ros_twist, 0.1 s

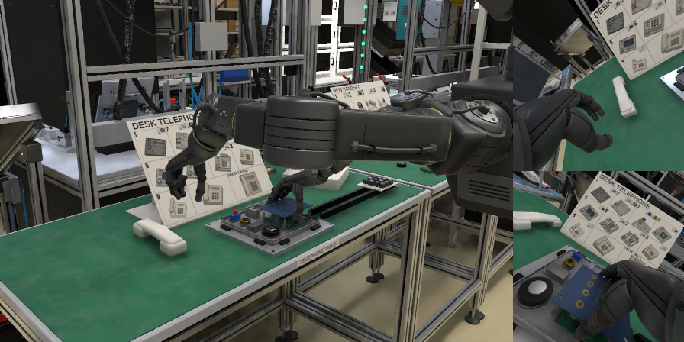R 535 98 57, 13 21 -97, 99 0 13, 81, tips 12 -11 103, 18 90 104, 3 88 105, -10 89 102, -24 84 88. L 542 400 171, -1 -2 -100, -97 -26 1, 31, tips 13 -17 104, 20 -61 105, 5 -62 105, -8 -34 56, -18 -33 50. Base. Camera -203 983 506, 66 -70 -29, -73 -69 0

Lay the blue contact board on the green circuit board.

right_twist: {linear: {x: 0.000, y: 0.000, z: 0.000}, angular: {x: 0.00, y: 0.00, z: 0.00}}
right_gripper: {position: 0.072}
right_thumb: {thumb_x: 0.004, thumb_y: -0.014, thumb_z: -0.003}
right_index: {index_x: 0.000, index_y: 0.000, index_z: 0.000}
right_middle: {middle_x: 0.009, middle_y: -0.007, middle_z: 0.009}
right_ring: {ring_x: 0.000, ring_y: 0.000, ring_z: 0.000}
right_little: {little_x: 0.000, little_y: 0.000, little_z: 0.000}
left_twist: {linear: {x: 0.000, y: 0.000, z: 0.000}, angular: {x: 0.00, y: 0.00, z: 0.00}}
left_gripper: {position: 0.032}
left_thumb: {thumb_x: 0.000, thumb_y: 0.000, thumb_z: 0.000}
left_index: {index_x: 0.000, index_y: 0.000, index_z: 0.000}
left_middle: {middle_x: 0.000, middle_y: 0.000, middle_z: 0.000}
left_ring: {ring_x: 0.000, ring_y: 0.000, ring_z: 0.000}
left_little: {little_x: 0.000, little_y: 0.000, little_z: 0.000}
cmd_vel: {linear: {x: 0.000, y: 0.000}, angular: {z: 0.00}}
